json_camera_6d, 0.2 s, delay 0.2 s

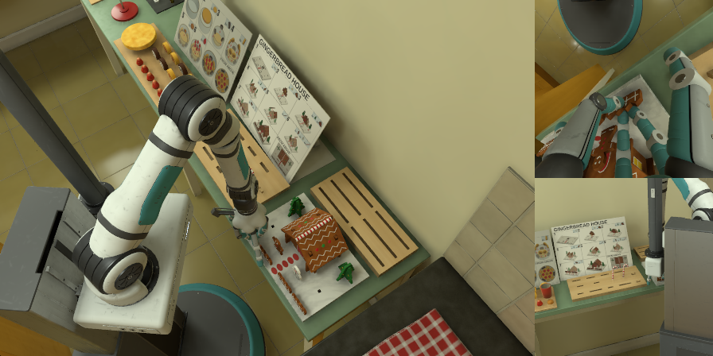R -43 173 1437, 9 60 80, 86 -45 24, 5, tips 0 -12 146, 89 -29 145, 6 7 149, -7 7 148, -100 -33 140. Base. Camera 1370, -6 -50 -86
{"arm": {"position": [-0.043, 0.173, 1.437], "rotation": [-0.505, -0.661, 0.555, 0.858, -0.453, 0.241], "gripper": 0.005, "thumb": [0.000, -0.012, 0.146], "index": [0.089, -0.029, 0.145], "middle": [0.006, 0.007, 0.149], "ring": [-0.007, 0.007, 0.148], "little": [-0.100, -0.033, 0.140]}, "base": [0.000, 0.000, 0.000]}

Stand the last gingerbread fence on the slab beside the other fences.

{"arm": {"position": [-0.043, 0.173, 1.438], "rotation": [-0.505, -0.660, 0.555, 0.858, -0.453, 0.242], "gripper": 0.009, "thumb": [0.000, -0.015, 0.145], "index": [0.091, -0.029, 0.144], "middle": [0.008, 0.009, 0.147], "ring": [-0.008, 0.009, 0.147], "little": [-0.101, -0.033, 0.139]}, "base": [0.000, 0.000, 0.000]}
